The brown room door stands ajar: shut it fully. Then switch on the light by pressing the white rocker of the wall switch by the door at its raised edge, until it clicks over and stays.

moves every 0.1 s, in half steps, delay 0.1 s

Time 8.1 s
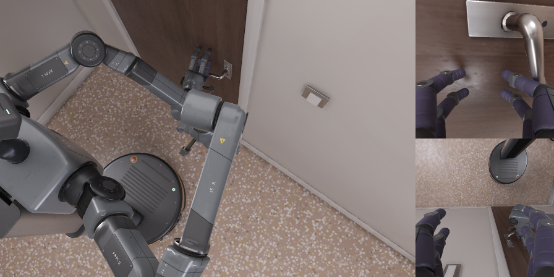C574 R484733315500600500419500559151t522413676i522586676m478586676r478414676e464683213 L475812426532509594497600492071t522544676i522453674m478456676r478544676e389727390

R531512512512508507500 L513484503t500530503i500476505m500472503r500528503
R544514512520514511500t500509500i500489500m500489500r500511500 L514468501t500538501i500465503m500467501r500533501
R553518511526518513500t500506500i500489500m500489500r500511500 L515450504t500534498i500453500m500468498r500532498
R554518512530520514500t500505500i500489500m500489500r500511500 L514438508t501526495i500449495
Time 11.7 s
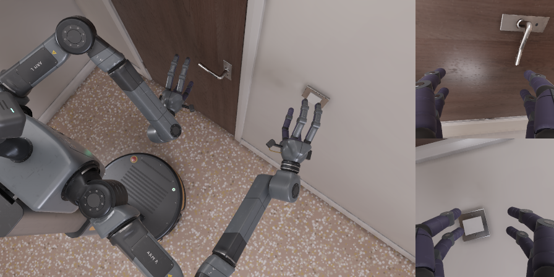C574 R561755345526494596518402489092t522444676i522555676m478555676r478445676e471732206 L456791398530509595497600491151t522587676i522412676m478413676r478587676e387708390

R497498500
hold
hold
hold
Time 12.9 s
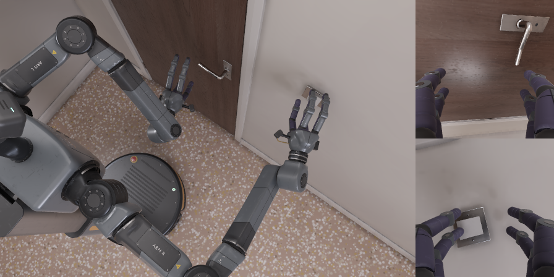C574 R568755353526494596518402489092t522444676i522555676m478555676r478444676e479730214 L456791398530509595497600491151t522587676i522412676m478413676r478587676e387708390

R510498516
R510500516
hold
R510502513
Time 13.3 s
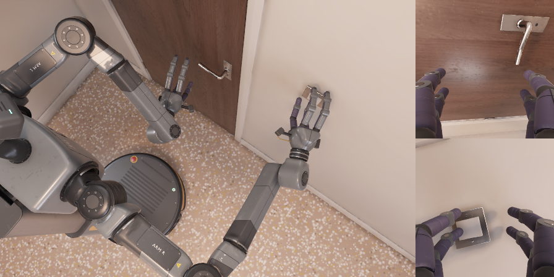C574 R568755354526496596519402490092t522444676i522555676m478555676r478444675e480730215 L456791397530509595497600491151t522587676i522412676m478413676r478587676e387708390

R509502515
Rr500501502
R508500512t500497500i500504500m500504500r500496502
R502502501t500488500i500512500m500512500r500486502
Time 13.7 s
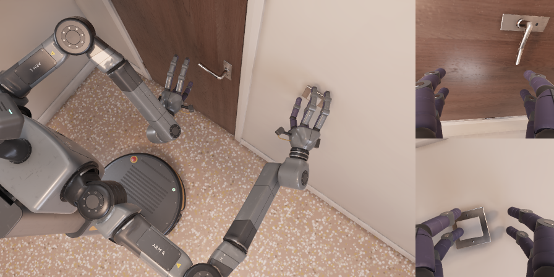C574 R568755354527497596520402491093t522444676i522556676m478556676r478444675e480730215 L456791398530509595497600491151t522587676i522412676m478413676r478587676e387708390

R494504485t500481500i500520500m500520500r500475501 L505502504
R484510456t500477500i500524500m500524500r500469498
R476510427t500480500i500520500m500520500r500479498e455514454
R478512411i500514499m500514499r500490499 L495496493
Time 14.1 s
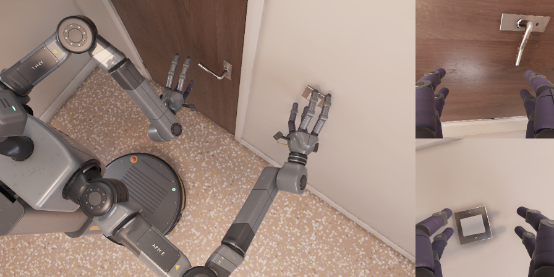C574 R566757347527495596519402490144t522418676i522581676m478581676r478413675e474732209 L457791399530509595497600491151t522587676i522412676m478413676r478587676e387708390

R484518408r500499500
R493528413t500498500i500502500m500502500r500501501
R500526426 L502502504
R503522448 L502502504
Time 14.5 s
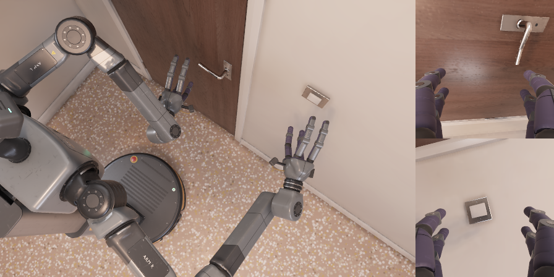C574 R564762327527494596518402489151t522412676i522588676m478588676r478412676e465731201 L456791398530509595497600491151t522587676i522412676m478413676r478587676e387707389

R502512466
R499504482
hold
L499500502
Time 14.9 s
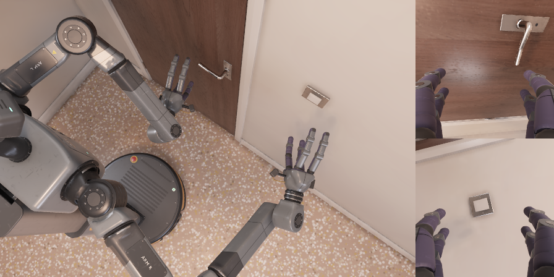C574 R564763322526494596518402489151t522412676i522588676m478588676r478412676e464731200 L456791398530509595497600491151t522587676i522412676m478413676r478587676e387708389

hold
hold
hold
hold
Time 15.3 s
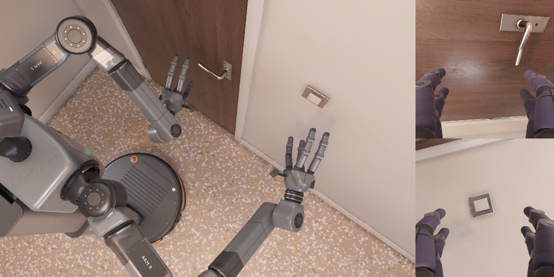C574 R564763322526494596518402489151t522412676i522588676m478588676r478412676e464731200 L456791398530509595497600491151t522587676i522412676m478413676r478587676e387708390

R500500500
hold
hold
hold
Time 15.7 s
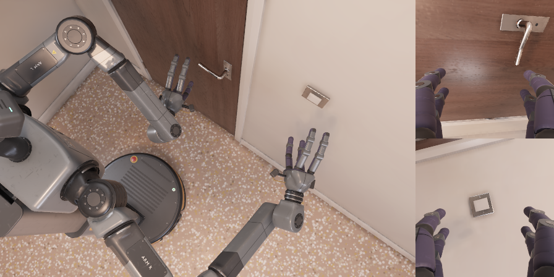C574 R564764322526494596518402489151t522412676i522588676m478588676r478412676e464731200 L456791398530509595497600491151t522587676i522412676m478413676r478587676e387707390

hold
hold
hold
hold
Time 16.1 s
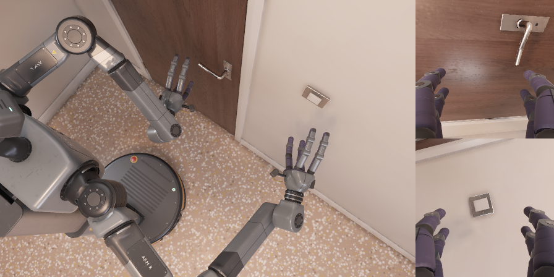C574 R564764322526494596518402489151t522412676i522588676m478588676r478412676e464731200 L456791398530509595497600491151t522587676i522412676m478413676r478587676e387707390

hold
hold
hold
hold
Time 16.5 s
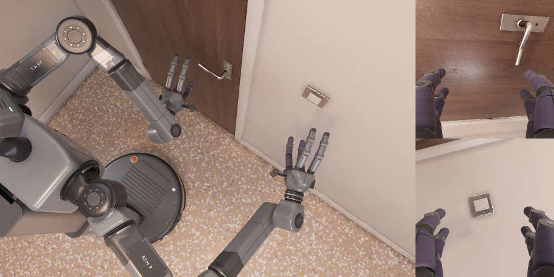C574 R564764322526494596518402489151t522412676i522588676m478588676r478412676e464731200 L456791398530509595497600491151t522587676i522412676m478413676r478587676e387707390

hold
hold
hold
hold
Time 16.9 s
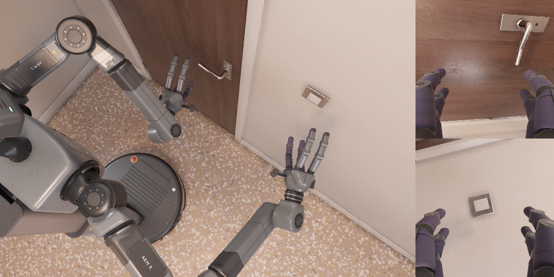C574 R564764322526494596518402489151t522412676i522588676m478588676r478412676e464731200 L456791398530509595497600491151t522587676i522412676m478413676r478587676e387707390

hold
hold
hold
hold
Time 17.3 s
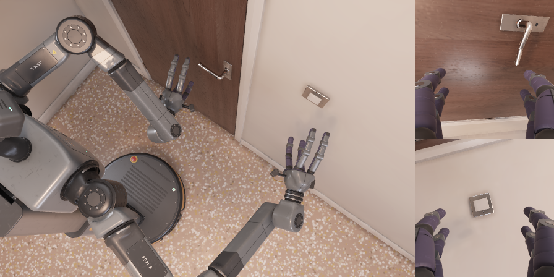C574 R564764322526494596518402489151t522412676i522588676m478588676r478412676e464731200 L456791398530509595497600491151t522587676i522412676m478413676r478587676e387707390

done
